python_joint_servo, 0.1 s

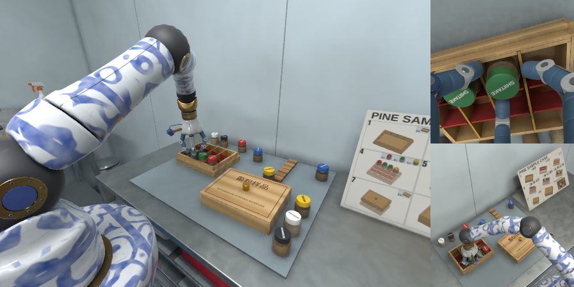R joints -4 59 39 72 -41 60 4, 591 245 917, 5 -1 -100, 71 70 3, 48, tips 0 -32 147, 28 16 147, -28 16 147. Torso joints 590. Base. Camera 69 -336 1282, 69 61 -39, 65 -76 -5
arm.servo_j([-0.074, 1.031, 0.677, 1.264, -0.708, 1.045, 0.065])
arm.gripper.move(0.048)
arm.move_thumb(0.000, -0.032, 0.147)
arm.move_index(0.028, 0.016, 0.147)
arm.move_middle(-0.028, 0.016, 0.147)
torso.move(0.590)
base.move(0.000, 0.000, 0.000)

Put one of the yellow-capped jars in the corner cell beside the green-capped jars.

arm.servo_j([-0.073, 1.023, 0.680, 1.263, -0.704, 1.052, 0.063])
arm.gripper.move(0.049)
arm.move_middle(-0.028, 0.017, 0.147)
